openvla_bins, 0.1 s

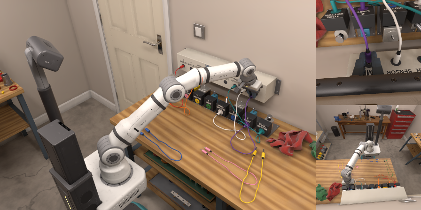R 493 -51 1548, 37 56 74, -69 -37 62, 12. Base. Camera 1110, -9 -80 -59

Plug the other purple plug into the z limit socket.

130 127 129 128 128 128 1 128 128 128
